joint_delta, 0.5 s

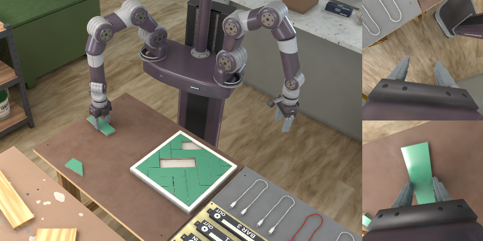R joints 27 37 53 91 -45 0 -54, 315 -320 21, 0 0 -100, -95 32 0, 51. L joints 81 0 45 110 1 24 48, 108 467 212, 0 0 -100, -78 -62 0, 66. Torso joints 819. Base. Camera 1524 605 1382, -69 -29 -66, -44 90 6

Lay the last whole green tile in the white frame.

R381417463617527503526494 L500501500499500500500500 B500500500
